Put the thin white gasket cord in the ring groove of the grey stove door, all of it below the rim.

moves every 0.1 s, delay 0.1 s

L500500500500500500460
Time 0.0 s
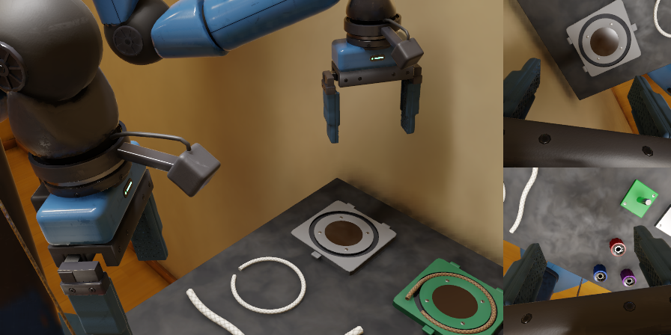C535 R474589331514599497489499401094e394557356 L540596411509599493401508490094e461565430

L498501498501505499460
L496502496502513497460
L493504493503522494500
L490505489505531492500
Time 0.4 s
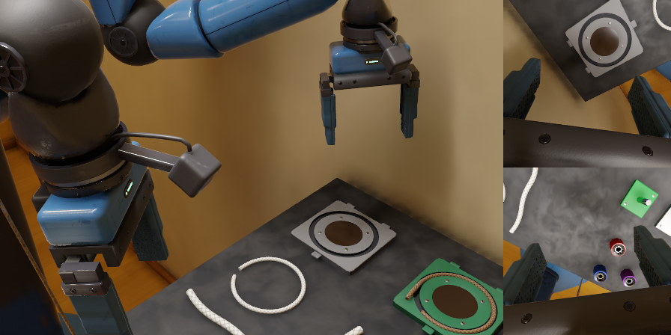C535 R474589331513599497489499401094e394557356 L539597409511599494401511505094e459565429

L488506488506536492500
L488507488507537492460
L489507487508536492460
L489507487509536492469
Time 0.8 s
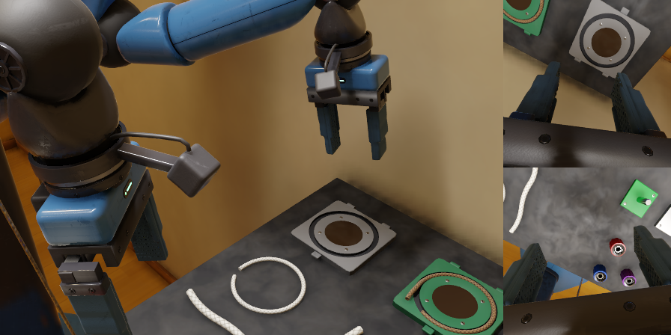C535 R474589331514599497489499401094e394557356 L534600404520598495420519557048e450566431

L489507488510536492500
L489507488511536492500
L488507488512536492500
L488507488513535493500
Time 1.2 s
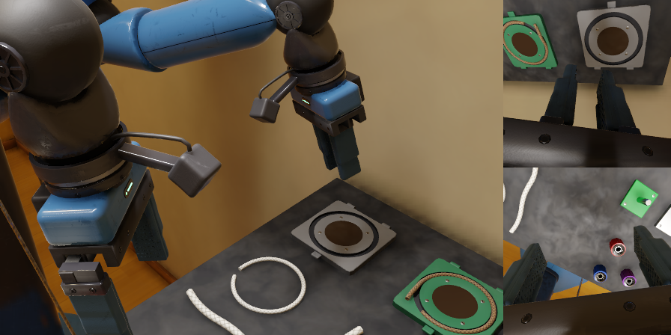C535 R474589331514599497489499401094e394557356 L529603398530595497466513593024e442566433

L489507488514534493500
L489508488515534493500
L489508488515534494500
L489507488516534494500
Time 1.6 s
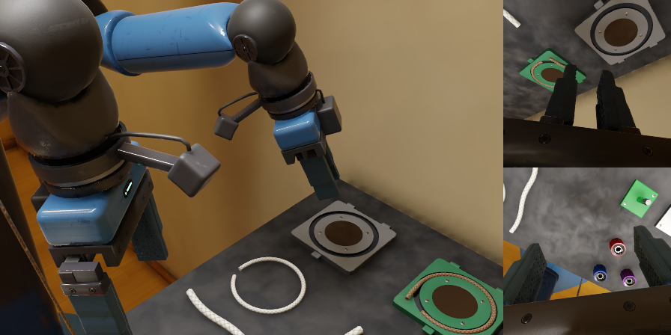C535 R474589331514599497489499401094e394557356 L524607393540592500519492598024e437566437

L489507488517534493500
L489508488518533494500
L489509488519532494500
L489509488520532494500
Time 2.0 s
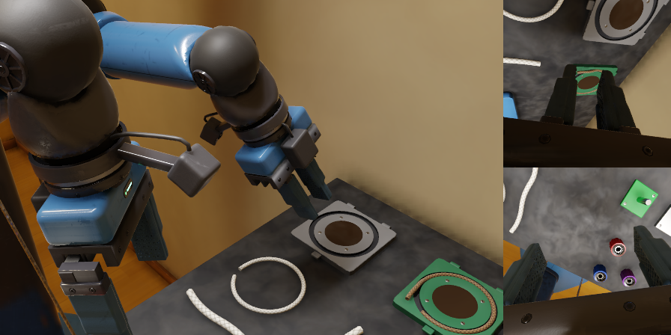C535 R474589331514599497489499401094e394557356 L519610387549587502562464570024e434566442

L489509489521532495500
L489508489521531495500
L490509489522531495500
L490510489523530496500
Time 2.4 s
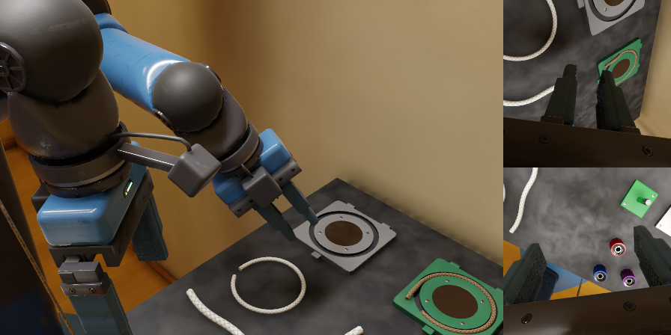C535 R474589331514599497489499401094e394557356 L514614382557582504580443517024e434565445

L490510489523529496500
L490510489524529495500
L490510489525529496500
L490511490526528496500
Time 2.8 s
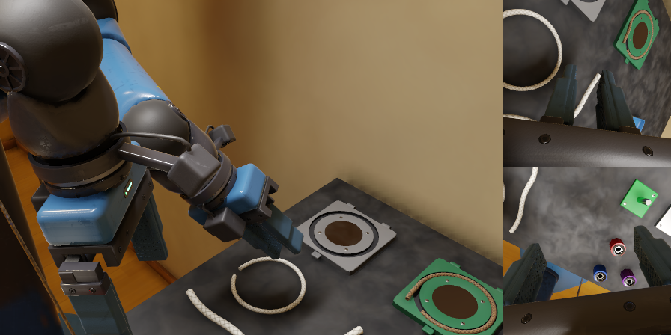C535 R474589331514599497489499401094e394557356 L510619377565576506571442459024e437565445

L491513491526527496500
L492513491527526496500
L493514492528525496500
L494515494529525497500
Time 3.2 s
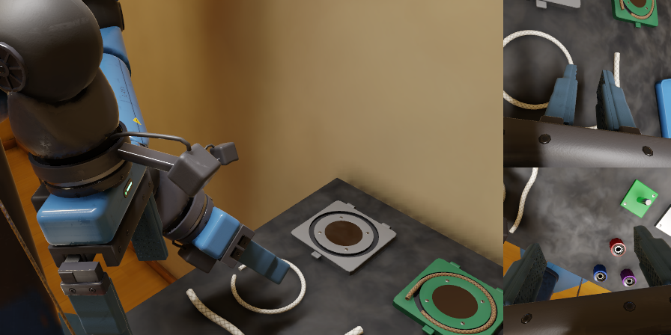C535 R474589331514599497489499401094e394557356 L506625373572569508541467415024e440566443

L496513495525521498500
L498511498519516498500
L500507500511509499500
L500503500504503500500
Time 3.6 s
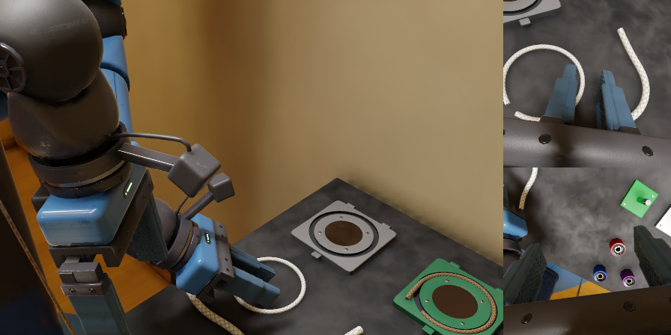C535 R474589331514599498489499401094e394557356 L505631371577563509513498401024e442566439

hold
hold
L501501500
L508508501
L515516502
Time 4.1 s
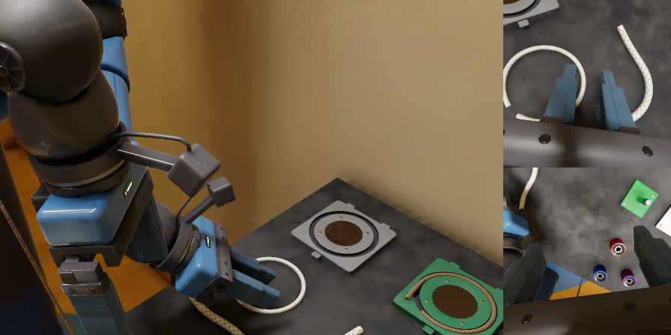C535 R474589331514599497489499401094e394557356 L505631371577563509512500401024e442566438

L513519502
L506517501
L502510500
hold
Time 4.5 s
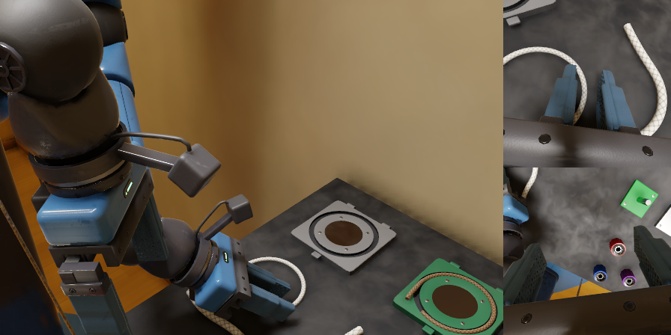C535 R474589331514599497489499401094e394557356 L510639372577563509512500401024e443566434

hold
L500500500500500500476
hold
hold
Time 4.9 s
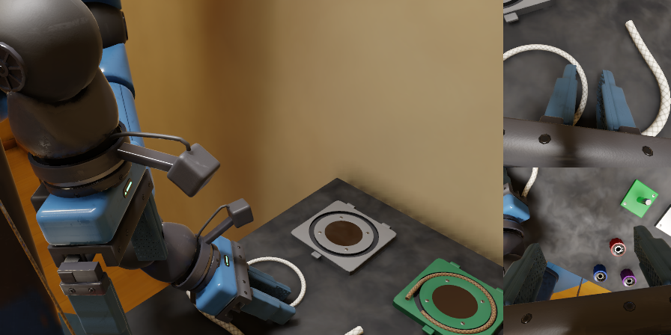C535 R474589331514599497489499401094e394557356 L510640372577563509512500401024e443566434

hold
hold
hold
hold
hold
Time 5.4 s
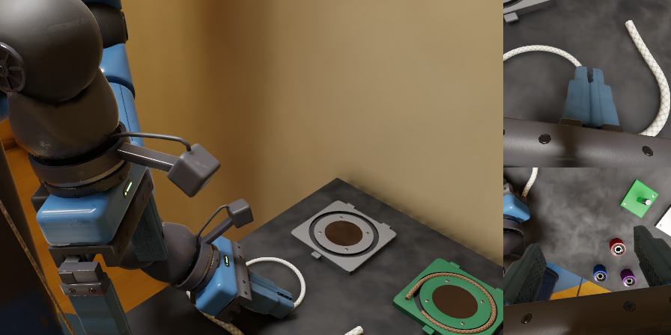C535 R474589331514599497489499401094e394557356 L510640371577563509512500401004e443566434

L500493501
L500485501500499500500
L500478502500497500500
L501471504500496500500
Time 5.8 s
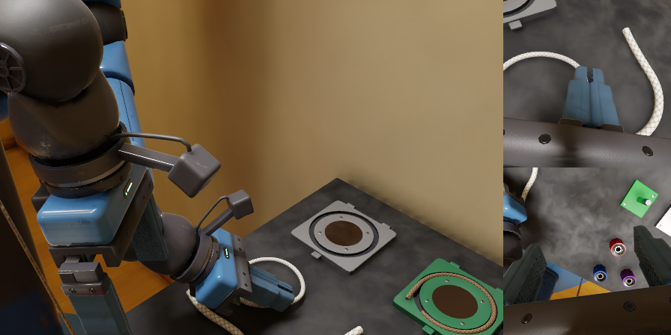C535 R474589331514599498489499401094e394557356 L510635372577563510513500401004e442566435

L503463507500495500500
L504458511500495500500
L506458515501495500500
L508459520501494499500
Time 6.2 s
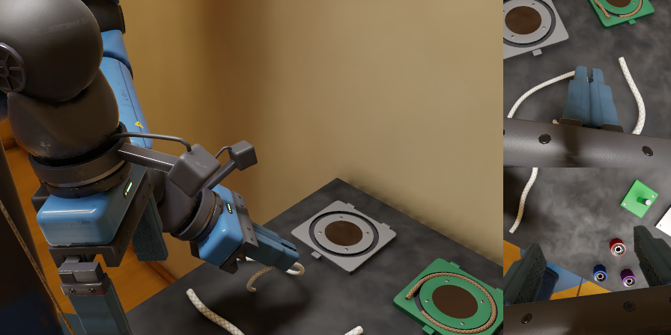C535 R474589331514599498489499401094e394557356 L511618376576564515520500402004e440566440

L511463525500494499500
L513467530500494499500
L515472534501494499500
L516477538501494500500
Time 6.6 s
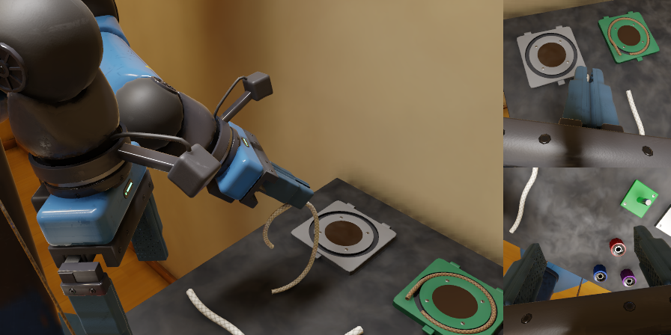C535 R474589331514599498489499401094e394557356 L516602388574563522528500404004e437565445

L517483540500494500500
L517489541500494499500
L516494538500495499500
L514497533501496499500
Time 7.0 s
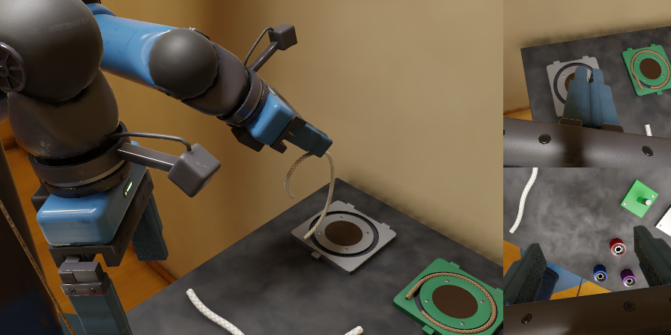C535 R474589331514599498489499401094e394557356 L524596405572564528537500407004e430564449

L511500527501496499500
L510502522500497500500
L508502517500498500500
L505501512
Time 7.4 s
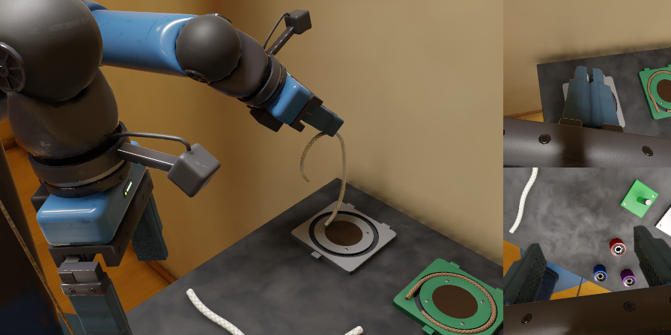C535 R474589331514599498489499401094e394557356 L529596417570563532541500409004e425563448

L502500506
L500500502500499500500
hold
hold
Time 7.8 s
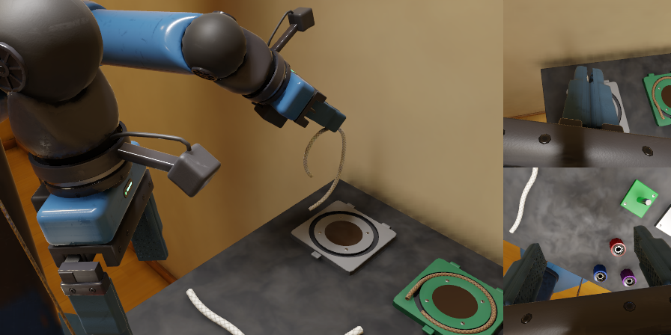C535 R474589331514599497489499401094e394557356 L529596419570563533543500410004e424563447

hold
hold
hold
hold
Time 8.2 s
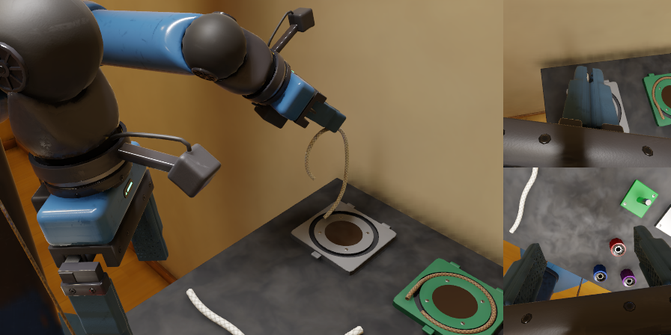C535 R474589331514599497489499401094e394557356 L529596419570563533543500410004e424563447

hold
hold
hold
hold
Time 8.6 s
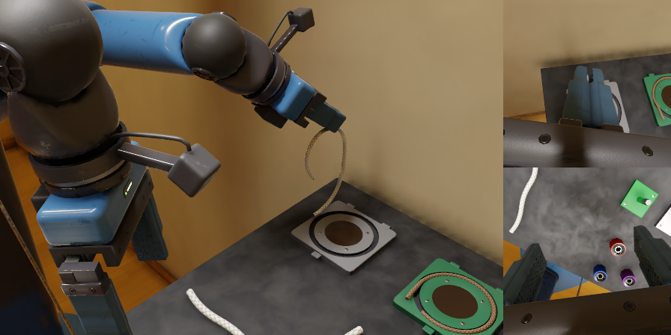C535 R474589331514599497489499401094e394557356 L529596419570563533543500410004e424563447

hold
hold
hold
hold
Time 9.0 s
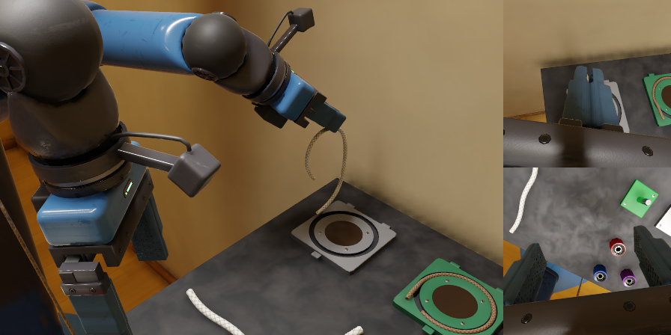C535 R474589331514599497489499401094e394557356 L529596419570563533543500410004e424563447

hold
hold
hold
hold
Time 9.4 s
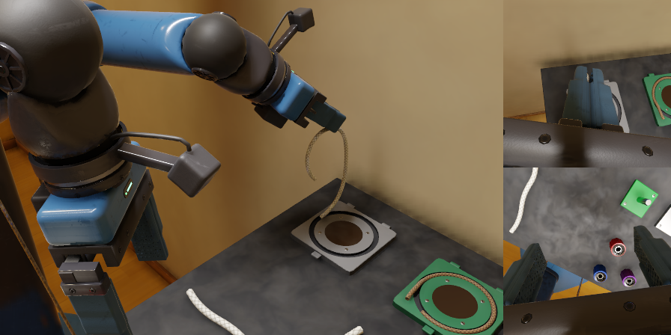C535 R474589331514599497489499401094e394557356 L529596419570563533543500410004e424563447

hold
hold
hold
hold
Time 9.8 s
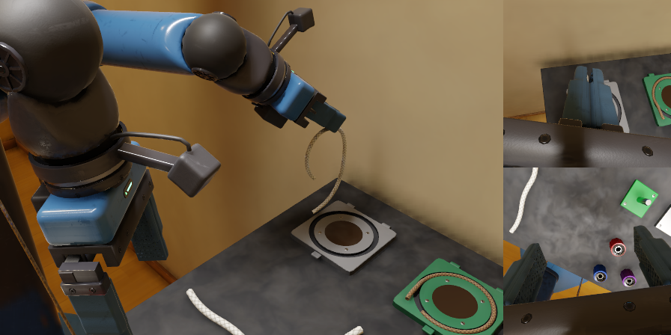C535 R474589331514599497489499401094e394557356 L529596419570563533543500410004e424563447

hold
hold
hold
hold
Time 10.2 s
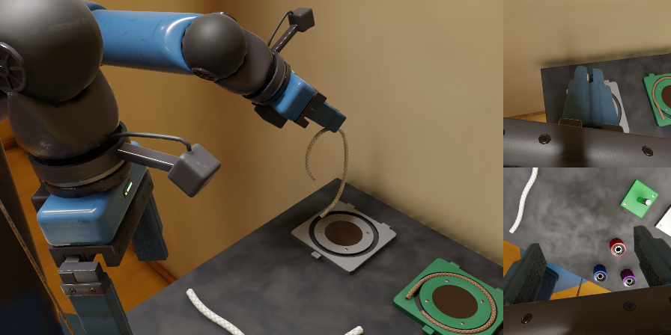C535 R474589331514599497489499401094e394557356 L529596419570563533543500410004e424563447

hold
hold
hold
hold
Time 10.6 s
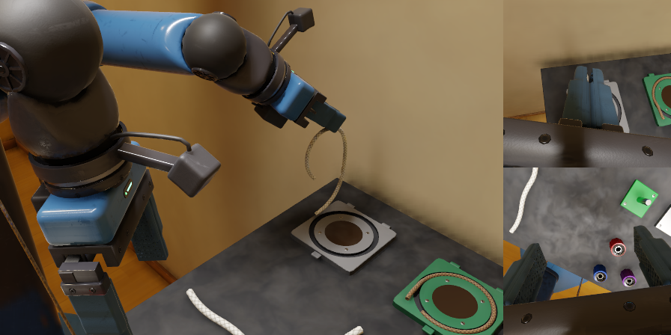C535 R474589331514599497489499401094e394557356 L529596419570563533543500410004e424563447

hold
hold
L502506500
L503513501
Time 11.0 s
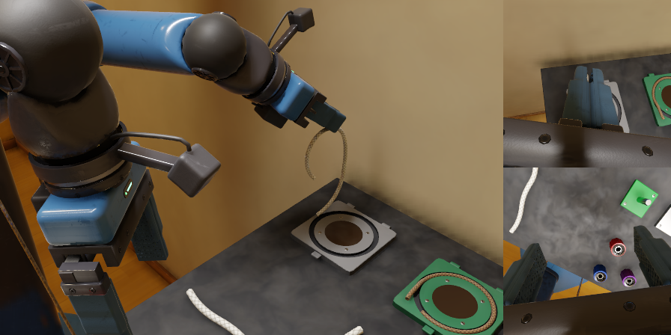C535 R474589331514599497489499401094e394557356 L530597419570563533543500410004e424563447

L501518501500498500500
L499521500500495500500
L498521496500493500500
L498521492500493500500
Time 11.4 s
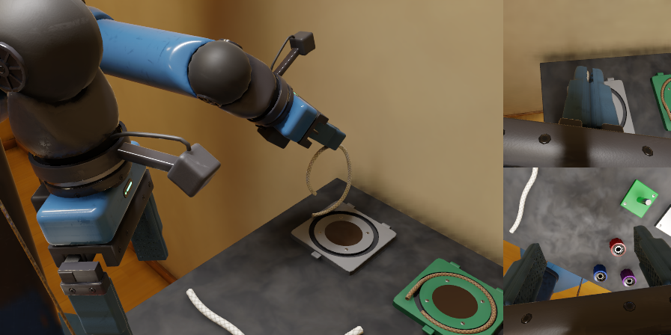C535 R474589331514599497489499401094e394557356 L530605419568563537547500412004e425564446

L500520486500494500500
L502519482500496500500
L503516480500498500500
L503515480
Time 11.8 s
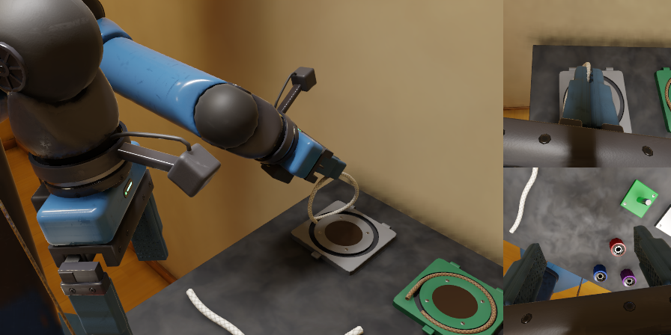C535 R474589331514599497489499401094e394557356 L530614413566562542554500416004e433565442

L504515480
L506516481
L509516484
L512517486499501501500
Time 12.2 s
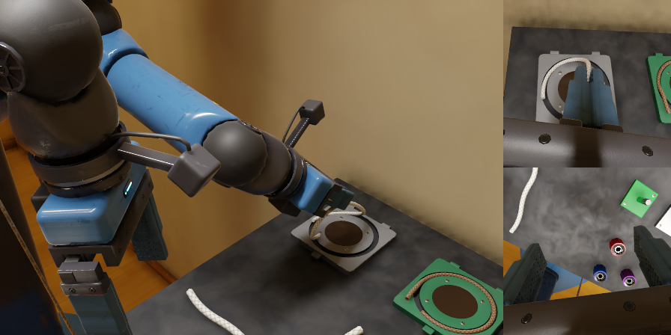C535 R474589331514599497489499401094e394557356 L533621404565562543555500416004e440566436

L513517491499502501500
L513516497500503500500
L513515501500505500500
L512514502500506500500
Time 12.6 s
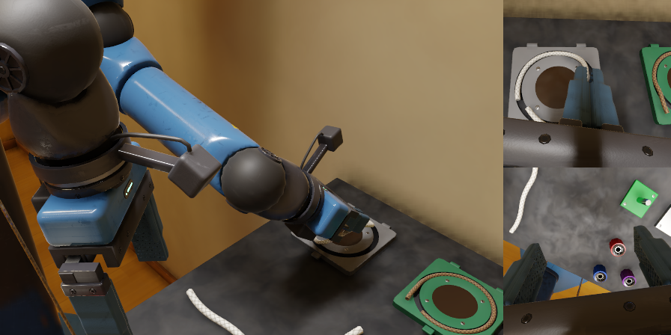C535 R474589331514599498489499401094e394557356 L539629401566563540552500414004e445566431

L508513500500506500500
L506512496500506500500
L503510493499505500500
L499508492499504500500
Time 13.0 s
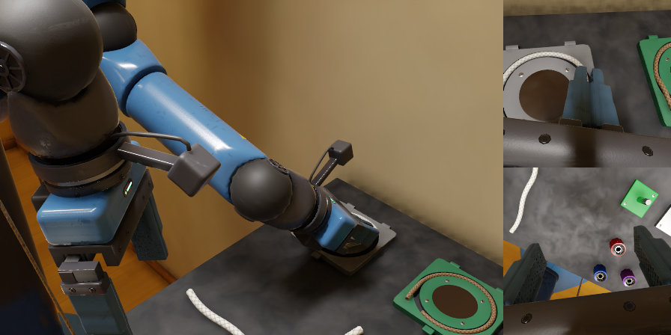C535 R474589331514599497489499401094e394557356 L543635400570563534544500410004e447566430

L496505493500504500500
L496503494
L498501497500501500500
hold
